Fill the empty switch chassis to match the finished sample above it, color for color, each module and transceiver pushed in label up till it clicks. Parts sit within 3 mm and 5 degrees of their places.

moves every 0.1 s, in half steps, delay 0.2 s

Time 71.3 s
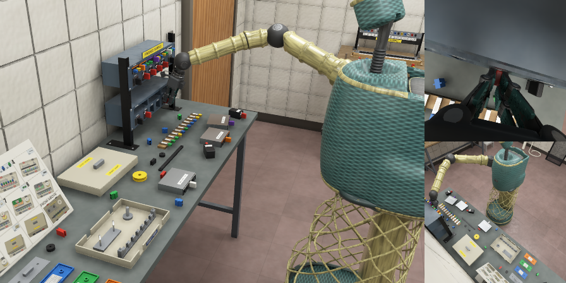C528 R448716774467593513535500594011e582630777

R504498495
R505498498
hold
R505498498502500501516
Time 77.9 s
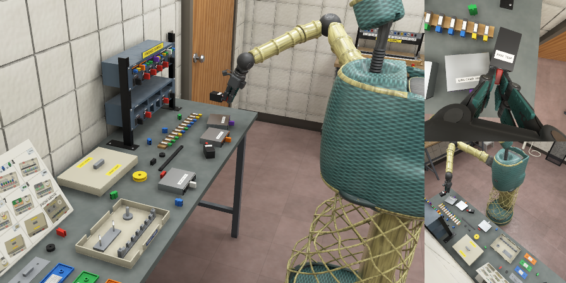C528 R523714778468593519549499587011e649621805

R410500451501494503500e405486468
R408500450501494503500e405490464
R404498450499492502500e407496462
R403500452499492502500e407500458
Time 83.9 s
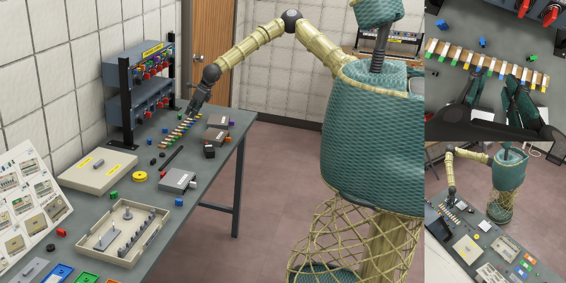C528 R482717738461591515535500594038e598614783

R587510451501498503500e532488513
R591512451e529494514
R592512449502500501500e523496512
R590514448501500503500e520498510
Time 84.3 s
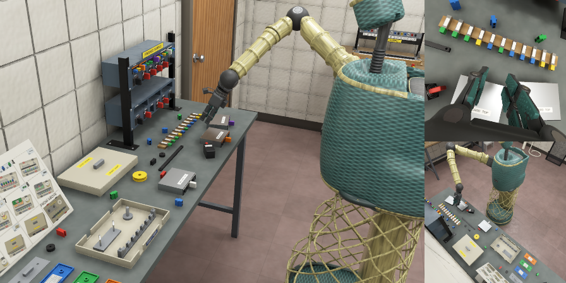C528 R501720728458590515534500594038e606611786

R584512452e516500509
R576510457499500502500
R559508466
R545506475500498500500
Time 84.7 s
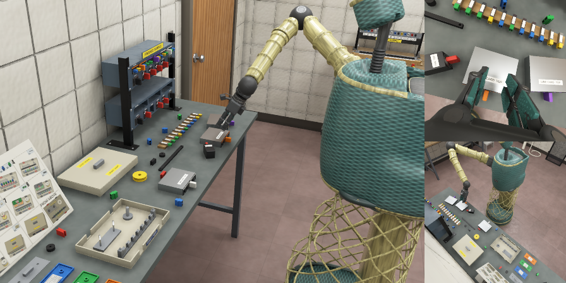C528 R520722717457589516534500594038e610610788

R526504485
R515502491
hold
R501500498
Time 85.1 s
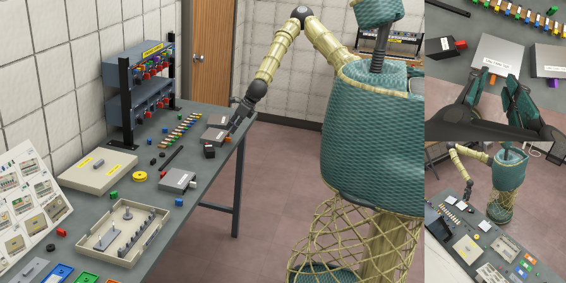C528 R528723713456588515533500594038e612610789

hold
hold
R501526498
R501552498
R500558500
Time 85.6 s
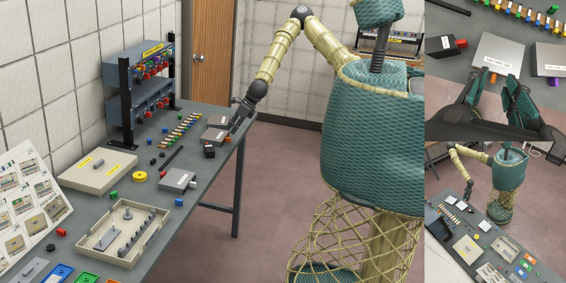C528 R529724712456588515533500594038e611610789

R500546500e481538505
R503532499499500502500e489530506
R501520498e491518501
R501512498e494510500
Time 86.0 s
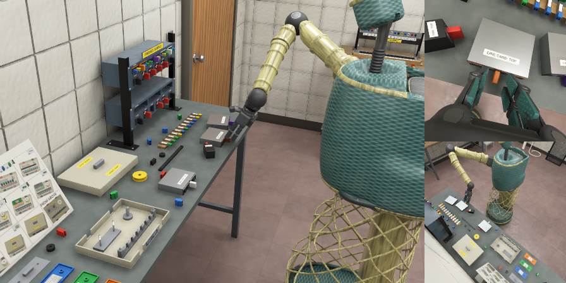C528 R529735712456589515533500594038e606617789

R501508498e497508501
R500504500
R500502500
hold
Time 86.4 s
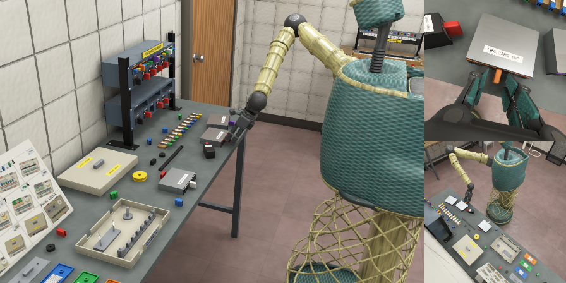C528 R529738712456588515533501594038e605620790

hold
R501500498502500501462
hold
hold
hold
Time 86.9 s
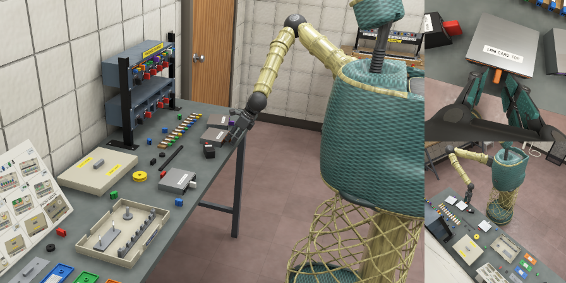C528 R529738712455588515533500594035e605621790

R498494499
R497466501
R492434503500500500500
R480414507
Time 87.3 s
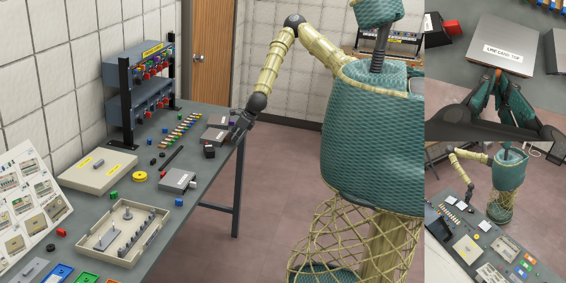C528 R529738712455588516534500594012e605620789

R465410512e532448491
R450414512e522456489
R440422510
R428438501
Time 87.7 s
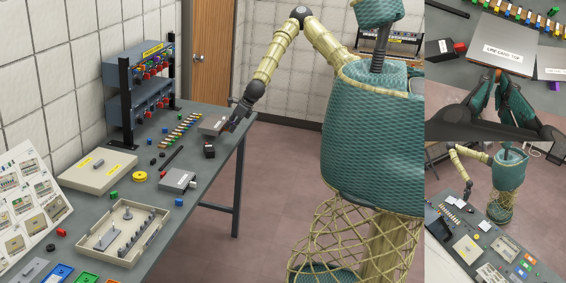C528 R525722714456589515533500594012e611609788

R419452493
R408466487501502503500e451488465
R404476483e440498461
R401484479e434502456
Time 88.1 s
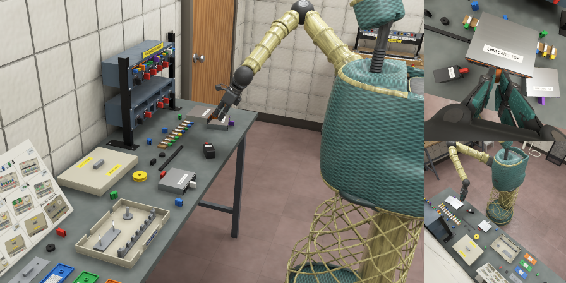C528 R512709715456589515534501594012e608602783

R399484478501500503500e433504453
R395484477e431508451
R393486476e430512448
R396488480e436516450
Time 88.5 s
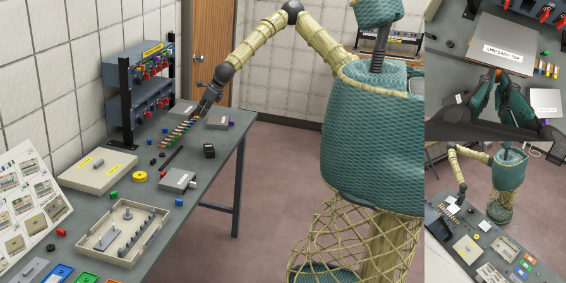C528 R491705711457589516535500594012e595602773

R405488485501502503500e443518455
R425490493e456516465
R445494497e469514476
R465496501
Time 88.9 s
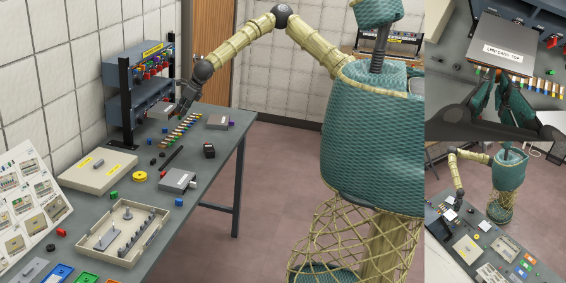C528 R466701706458589516535500594012e580605763

R481498503
R493498501
hold
R502498501501500503500
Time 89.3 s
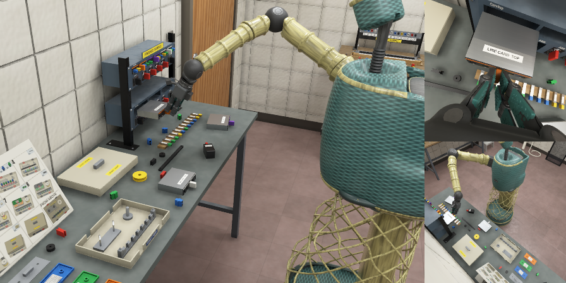C528 R457701706457589516535500594012e576608759

hold
R500498500501500503500
R493500501503500503500
R486500503502498505500
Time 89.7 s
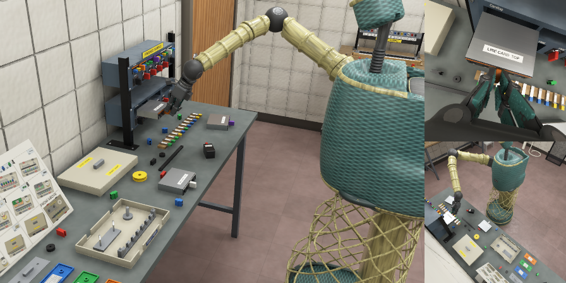C528 R457701706456589516535500594012e576607759

R483500504
R485498505
R485498505
R485498505
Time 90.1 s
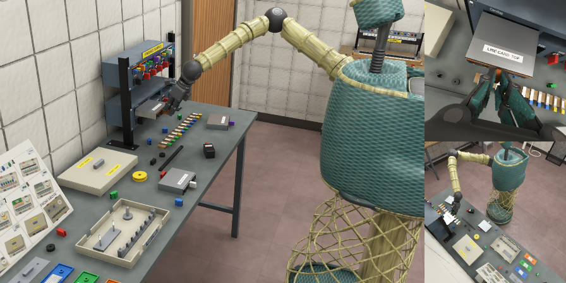C528 R454701707455588517534500594012e575608758

R490498503
hold
hold
hold
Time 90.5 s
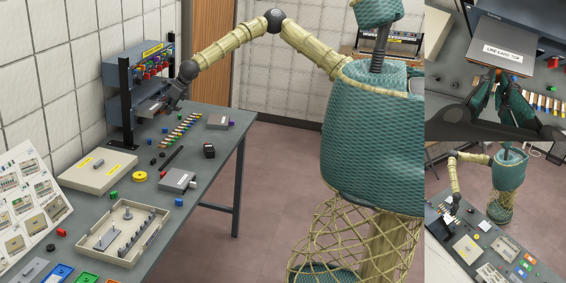C528 R451701708455588516534500594012e573609758

R477498508e490514498
R455498516e480524492
R440500521e474524483
R437498522e471526480
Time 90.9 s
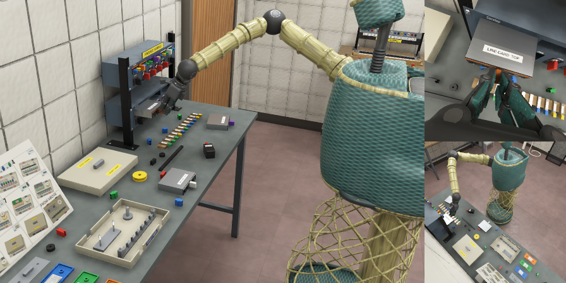C528 R448701709455588516534500594012e573610757

R437496522e470530479
R439496523e470528477
R446498521e472524478
R455496516e477522482
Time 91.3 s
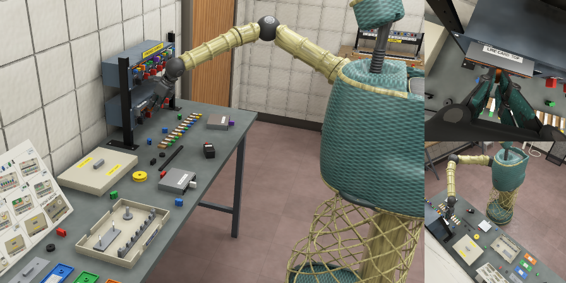C528 R436701714455588516534500594012e566617753

R462496513
R464496514
R464498515
hold
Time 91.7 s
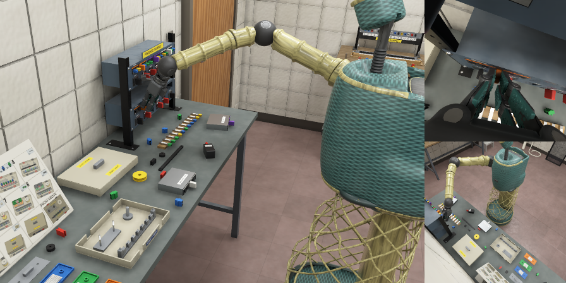C528 R428701717456588516535500594012e562622749

hold
R481500510
R491500505
R499500502
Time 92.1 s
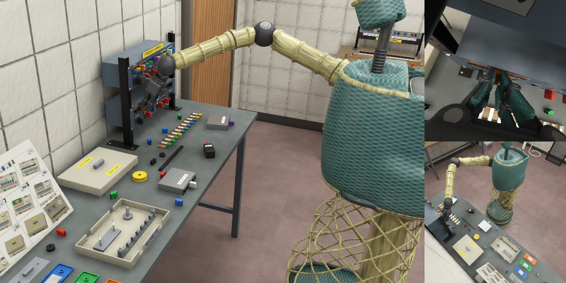C528 R427701717457589516535500594012e561622748

R505500498
R505500498502500505500
hold
hold
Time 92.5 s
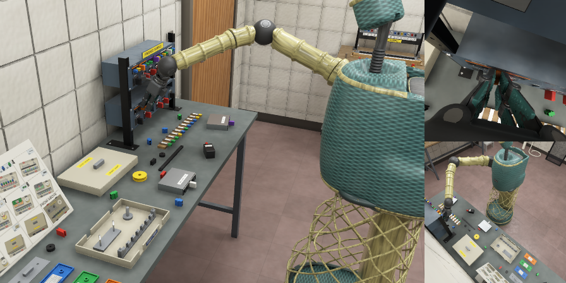C528 R427701717455588516535501594012e562620749

R505500498501500498515
hold
hold
hold
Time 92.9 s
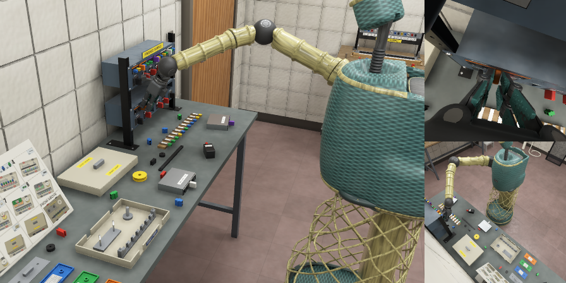C528 R428701717455588517535500594025e562620749

R505500498
R531492489e518486518
R556486479500496500511e533472531
R567488478500486500500e542472541
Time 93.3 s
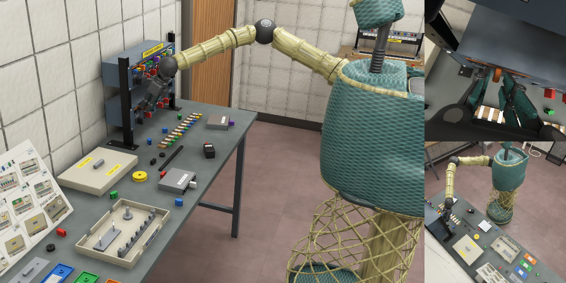C528 R429701716455588517535500594027e562620750

R565498479498474499500e542484545
R552510484499468497500e537502547
R539514490499466497500
R532514489499464497500
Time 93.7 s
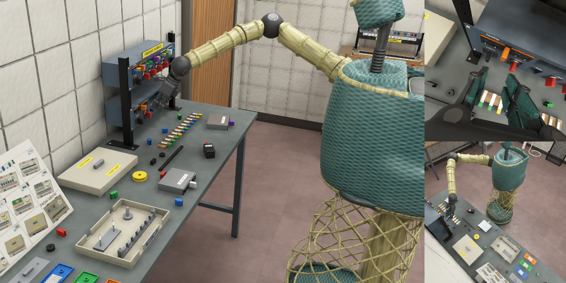C528 R443699712453588511522500597038e571614758

R533514488499462497500
R535514488499464497500
R534516490500464496500e524530538
R533516492500464496500e522534537
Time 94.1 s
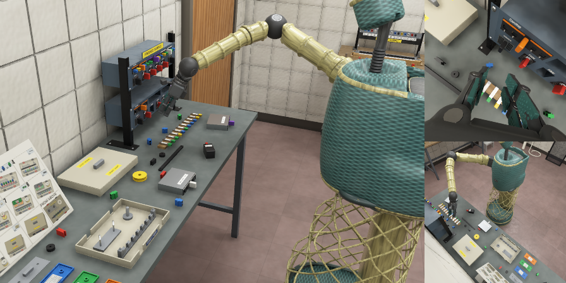C528 R449702710453588500499500600038e577617766

R533516492499464497500e523532535
R532514489499464497500e520528530
R535514488501464498500e517528526
R534514490501464498500e517530526
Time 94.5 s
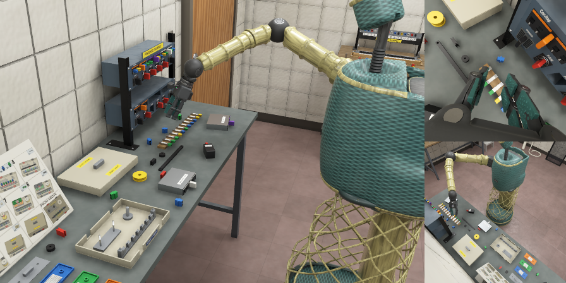C528 R457706708457589486469500595038e582623774

R534516490501464498500
R533516492501464498500
R532514489501464498500
R534514490501464498500
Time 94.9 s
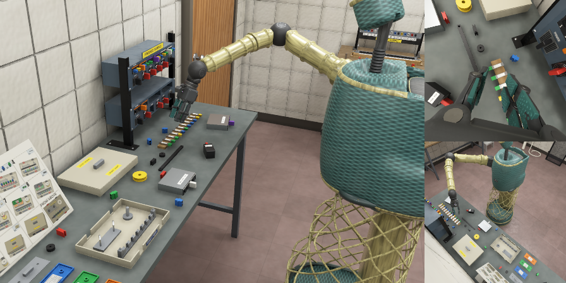C528 R464709706462590477447499585038e586629780

R536514491501464498500e510532517
R536514491501462498500e510536517
R536518491501462498500
R534516490501462498500
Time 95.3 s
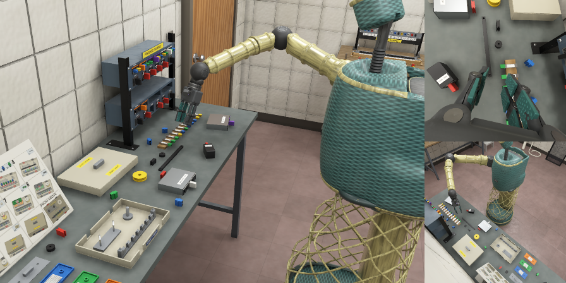C528 R473713704472591468424499565038e588635784

R537516489501462498500
R537514489501462498500e503526508
R536514491503462499500e503528508
R536516491503462499500e502520505
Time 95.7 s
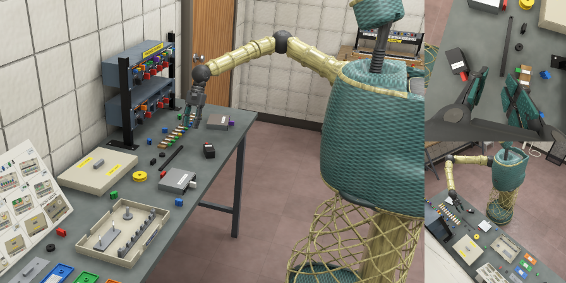C528 R480716702483591462409500540038e590640786

R536516491501462498500e499514502
R537516489503462499500e499516502
R536514491503462499500
R533514492503464499500
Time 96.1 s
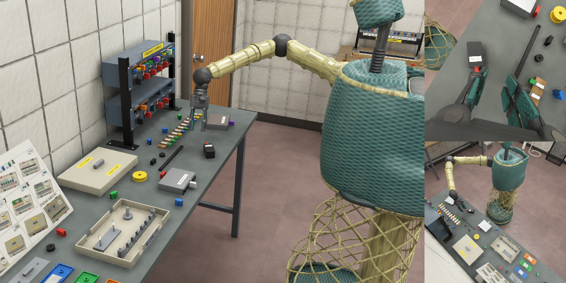C528 R488720700495592461401500513038e590645787

R531514493500468500500
R526512493500474500500
R519508495503480499500
R510504496503488499500
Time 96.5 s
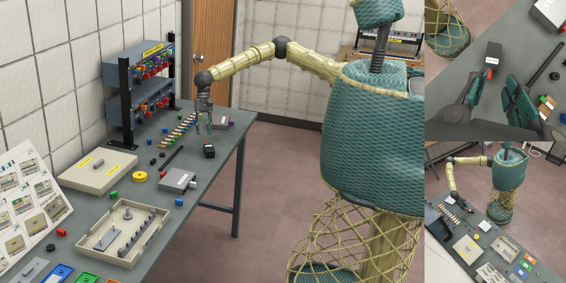C528 R495723698504592462401499487038e590647787

R505502498500494500500
hold
hold
hold
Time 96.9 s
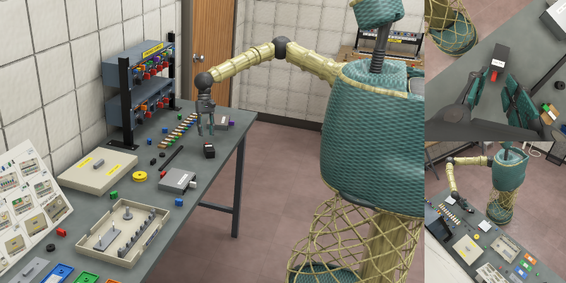C528 R498724698508593463402500479038e590648787

hold
R501520498e499518502
R503542499
R502550501
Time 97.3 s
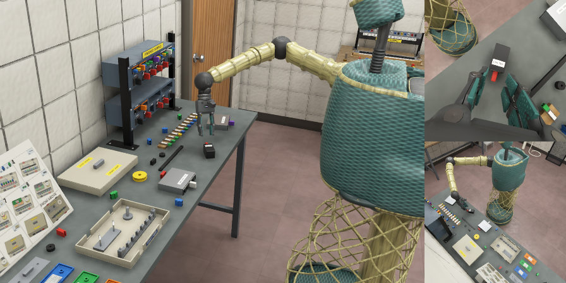C528 R498724698508593463402500479038e590648787

R501544498
R501534498
R501524498
R500518500
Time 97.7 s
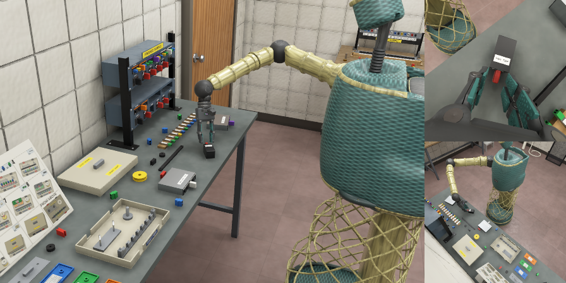C528 R498734698508592463402500479038e589653787

R500512500
R500508500
R501506498
hold
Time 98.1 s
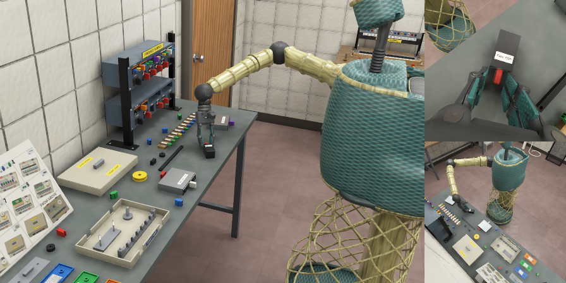C528 R498738698508593463402500479038e588654787

hold
hold
R500500500500498500462
hold
hold
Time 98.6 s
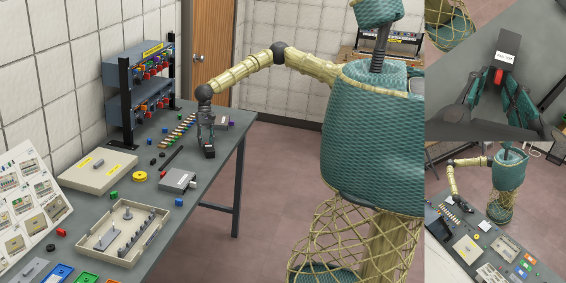C528 R498739698508593463402500479038e588655787

hold
hold
hold
R498482499e502496501
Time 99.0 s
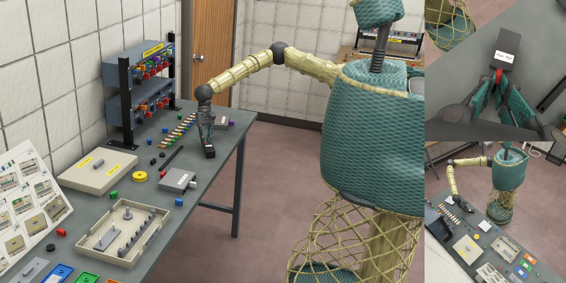C528 R498739698508593463402500478011e588655787

R496450500e504484502
R488422504e503466499
R475406509e500460496
R466412514500508500500e495462491
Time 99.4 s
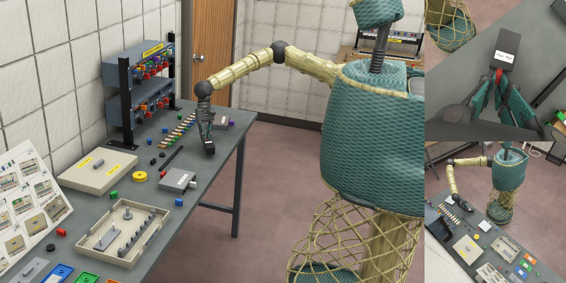C528 R497732698508593463402500478011e589653787

R460428518500518500500e500470496
R466452521500528500500
R475478520500534500500
R480494518500536500500
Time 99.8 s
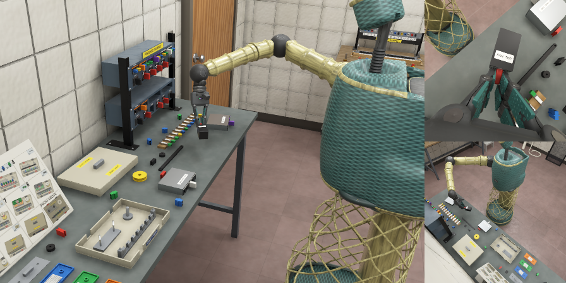C528 R490715702505593463401500487011e589645786

R482502517500536500500
R482500518500536500500e515498510
R484498519500536500500
R484500519500536500500
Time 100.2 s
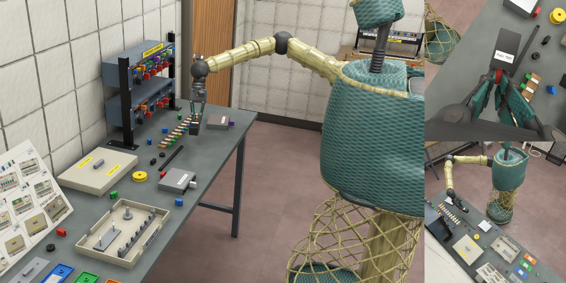C528 R485713706495593463401500514011e591642787

R482500517499536502500
R482500517499536502500
R482500517500536500500
R482498518500536500500e504486500
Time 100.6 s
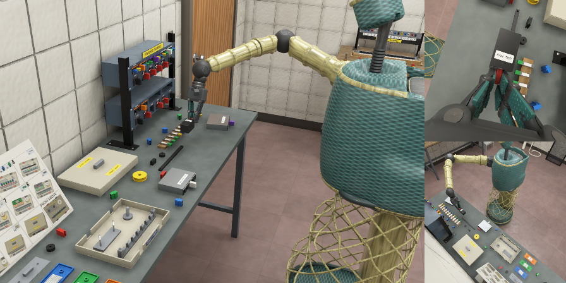C528 R481714710484592465409500541011e593640788

R484500519502536501500e504488500
R484498519502536501500e504486500
R482496518500536500500
R482500518500538500500
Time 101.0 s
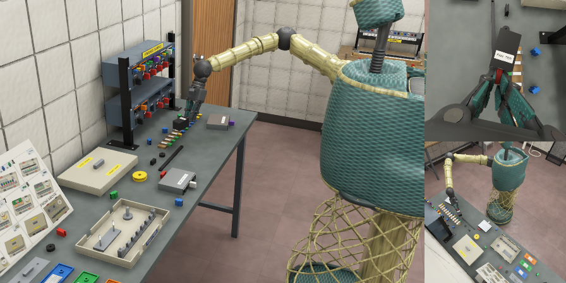C528 R478714714477593470421500561011e594636788

R482502518500538500500
R482498518500538500500
R482498518502538501500e494478489
R483500521502540501500e494480489
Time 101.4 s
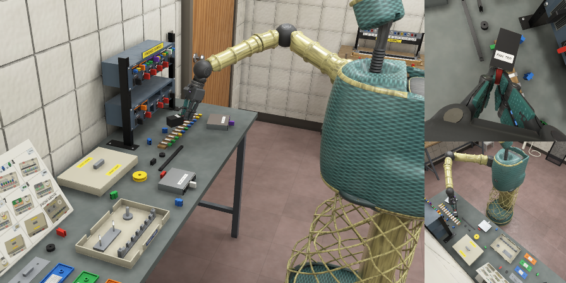C528 R474714719469593479444500583011e594632787

R483498521500540500500e494482489
R482498518500538500500e490482487
R482500518502538501500e487480484
R481500520502538501500
